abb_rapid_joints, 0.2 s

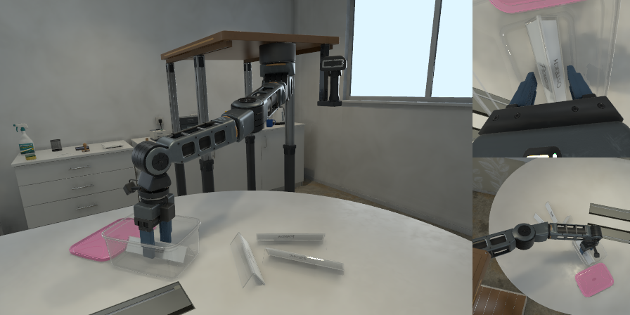R joints 46 79 87 30 -85 -80 -115, 661 -654 32, -6 -4 -100, -62 78 1, 58. Torso joints 432. Camera 1331 -799 408, -84 48 -24, 50 86 -4
MoveAbsJ [45.9,78.6,86.8,30.4,-85.0,-80.5,-114.6], vmax, fine, tool0;
g_MoveTo 58.2;
Set_torso [431.7];

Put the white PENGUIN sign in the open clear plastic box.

MoveAbsJ [44.0,81.0,87.5,34.5,-86.4,-82.6,-116.7], vmax, fine, tool0;
